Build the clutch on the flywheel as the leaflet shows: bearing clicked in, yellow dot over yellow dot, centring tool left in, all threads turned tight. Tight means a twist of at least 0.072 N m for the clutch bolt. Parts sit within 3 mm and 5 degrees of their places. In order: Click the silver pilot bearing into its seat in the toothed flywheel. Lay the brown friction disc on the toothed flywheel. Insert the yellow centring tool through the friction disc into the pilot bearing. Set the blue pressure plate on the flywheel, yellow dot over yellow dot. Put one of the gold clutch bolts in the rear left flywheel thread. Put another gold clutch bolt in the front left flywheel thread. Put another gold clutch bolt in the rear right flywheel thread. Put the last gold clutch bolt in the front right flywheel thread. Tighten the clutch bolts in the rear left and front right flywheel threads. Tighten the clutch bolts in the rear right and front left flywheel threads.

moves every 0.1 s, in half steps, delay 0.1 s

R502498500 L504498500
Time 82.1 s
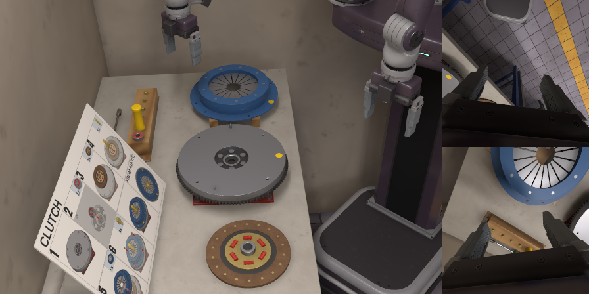C540 R459712600500600500572500431094e509606602 L582706506501600500572500430094e607585520

R502492500 L504494500
R504478500e500482500 L502480500e500482500
R504462500e500464500 L502462500e500464500
R504450500e500454500 L502452500e502454500
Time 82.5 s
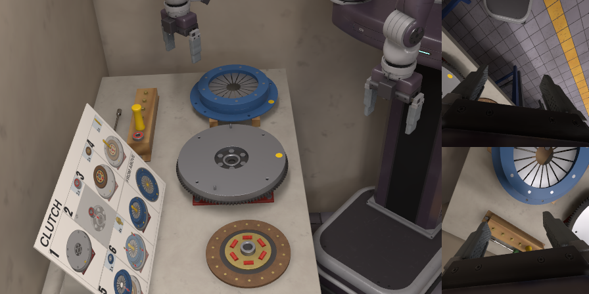C540 R459709600500600500572500431094e509604602 L581703506501600500572500430094e608584520

R504448500e502454500 L504450500e504454502
R502452500e500458500 L504454500e502456500
R502464500e496466500 L504466500e492464495
R502482500e494480499 L502482500e491478493
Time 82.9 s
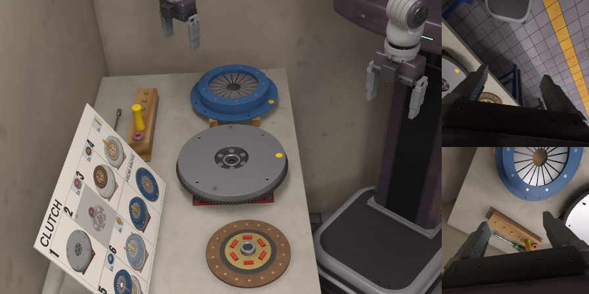C540 R459698600500600500572500431094e509592602 L582692506501600500572500430094e608572521

hold
hold
hold
hold
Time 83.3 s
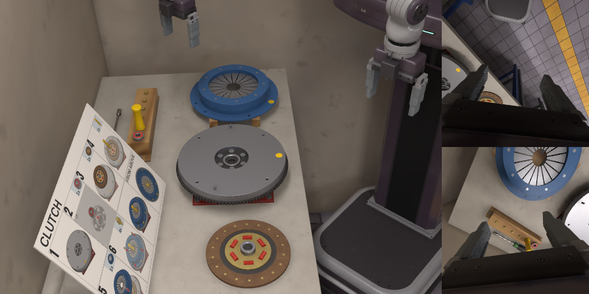C540 R459698600500600500572500431094e509592602 L581692506501600500572500430094e607571520

R517498492500494500500 L508502497500502500500
R532502479500486500460 L515506491500504500460
R552508461500474502460 L523514486500506500460
R573512445500462500460 L534520479500510502460
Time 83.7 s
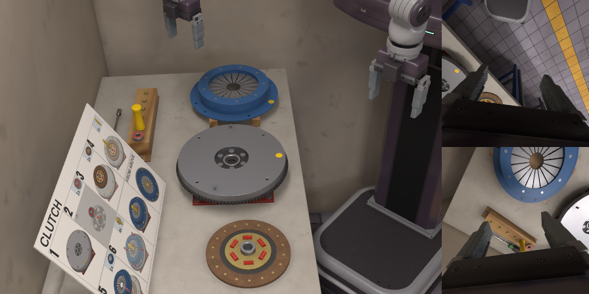C540 R463699597499600500577501437073e510590601 L583693505501600500570500429094e607571519

R592514434500454500490 L545526472500514502500
R603516427500448500500 L553530467498518500500
R605518425500446500500 L560534461498520500500
R603518425498446498500 L562538460498520500473
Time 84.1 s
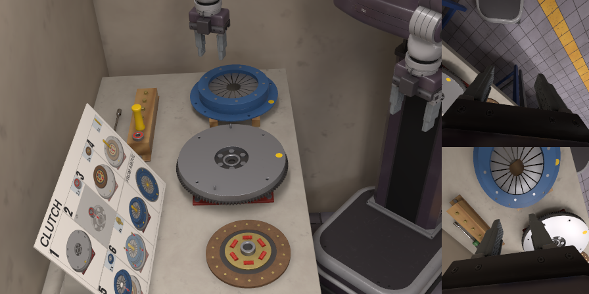C540 R483703581499600501595501468048e517586591 L593699499500600500562500421058e608574513

R605518425498446498500 L560538459498520500500
R603520425500446498500 L556534463498520500500
R595518432500450498500 L547526468498516500500
R584516441498458498500e519504468 L538520477500512500500e526522478
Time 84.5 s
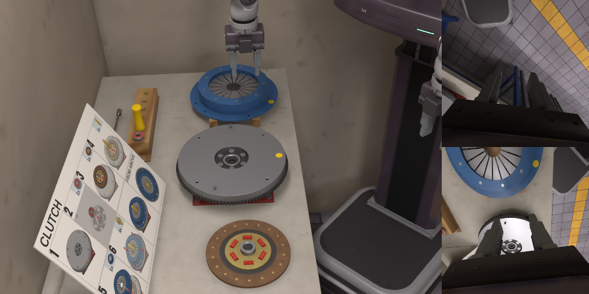C540 R504708564499600501600501508048e525585578 L604707490500600500549500413047e612580501

R560510457498470500500 L526514484500508500500
R539506473498480500500 L515506491498506500500
R519502488 L508502497
hold
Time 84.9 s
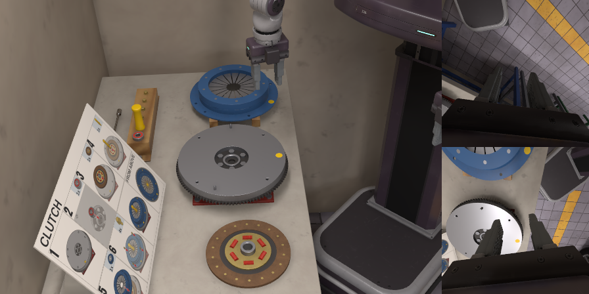C540 R516710556499600500596500528048e531585569 L609710487500600500544500410047e616584497

R500498500500500500500
hold
hold
hold
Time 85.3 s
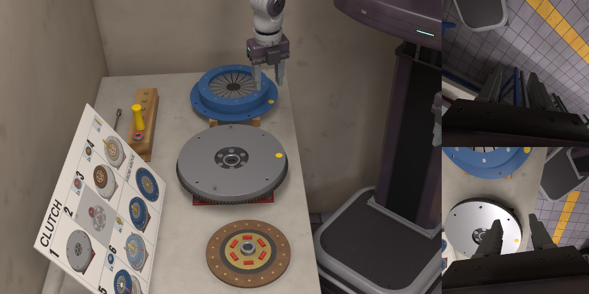C540 R516710555500600500596500528048e532585568 L609710487500600500544500410047e616584497

hold
R502498502 L502498502
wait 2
R502498502 L502498502
B503502494
B509505484
B516508473
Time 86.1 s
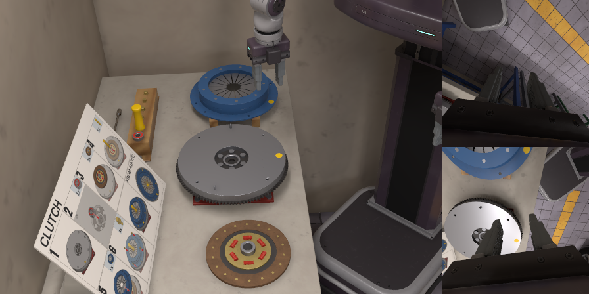C540 R516710556500600500596500527048e531585569 L609710487500600500544500410047e615584497

L498500496 B523512462
B529515452
B534517444
B538518437
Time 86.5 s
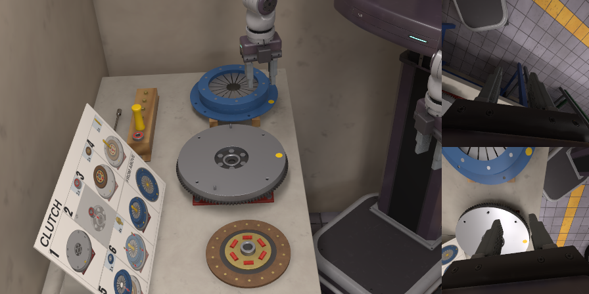C540 R510710558499600500599501517048e527585568 L595710479500600500534500406047e603584488

B542520430
B545521425
B546522423
B547522422
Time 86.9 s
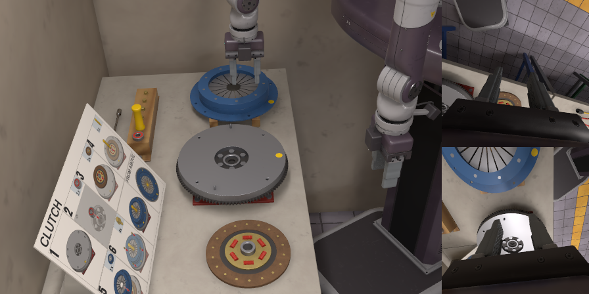C540 R500709562500600500600501496048e519585569 L567710467500600500513500401047e576584475

B547522422
B546521424
B543520428
B539519433
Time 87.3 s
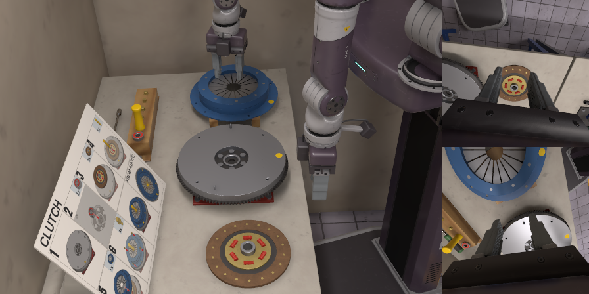C540 R488710570500600500595500470048e508585573 L528710461500600500487500401047e536584466

B535517440
B531515449
B525513458
B518510468
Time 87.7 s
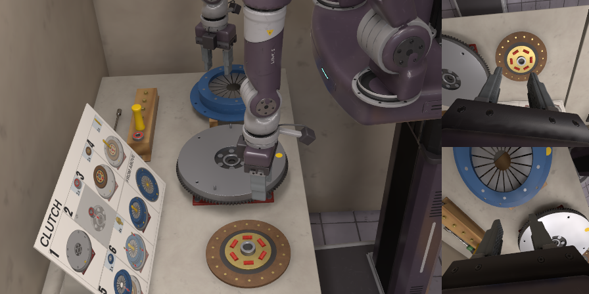C540 R483710577500600500590500455048e504585576 L505710463500600500472500404047e518584466

R504498502 B512506479
B506503491
hold
hold
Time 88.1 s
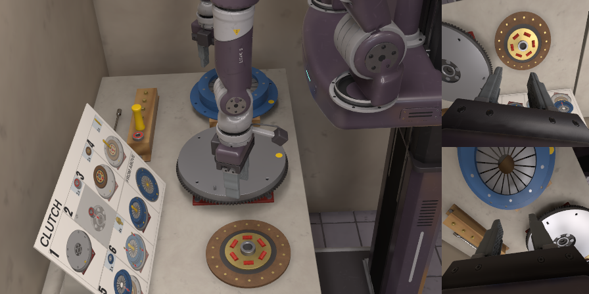C540 R481710580500600500586500449048e502585578 L495710465500600500465500406047e508584467

hold
hold
hold
hold
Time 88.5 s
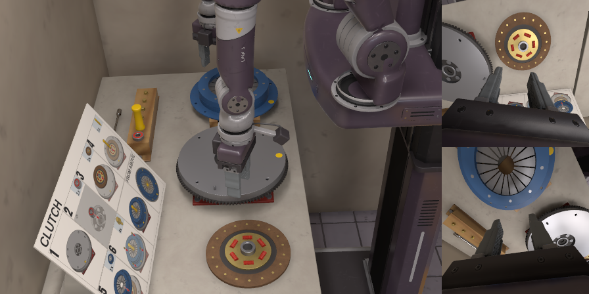C540 R482710580500600500586500449048e502585578 L496710465500600500465500406047e508584467

hold
hold
R491500493 L504510498
R475504484 L504528496
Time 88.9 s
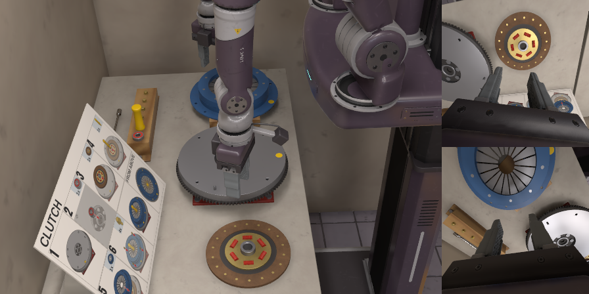C540 R481710580500600500586500449048e502585578 L496710465500600500465500406047e508584467

R453508468 L505552490
R432510454 L509572485
R415512442 L514586481
R403514437 L516590479
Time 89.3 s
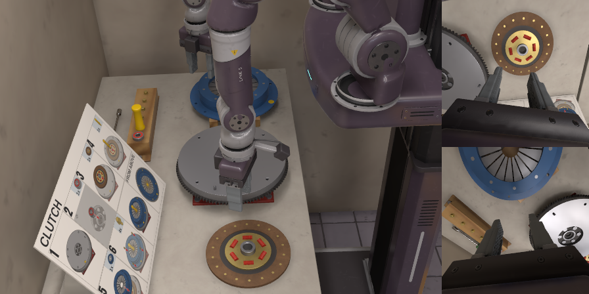C540 R471711574500600501586500450048e497589573 L497721463500600500465500406047e503594464

R400516434 L516582481
R400516432 L514566483
R402518435 L511542489
R407522441498500502500 L509524493
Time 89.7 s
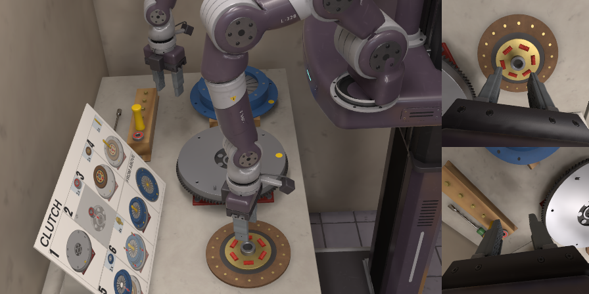C540 R449715560501600501586500449048e489601564 L499739459500600500465500406047e497611458

R422534455
R439546468 L502502500
R459556484
R476558496 L502498502
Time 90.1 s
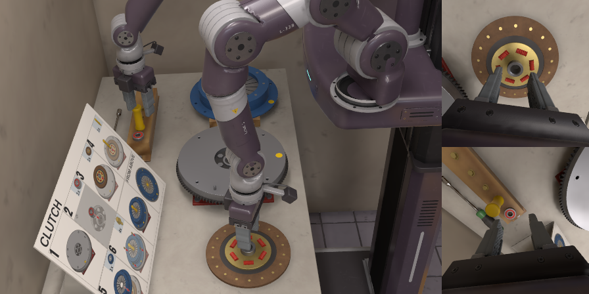C540 R431723550501600501586499450048e482619558 L500742458500600500465500406047e496615456

R490546501
R496528504
R500512504
hold
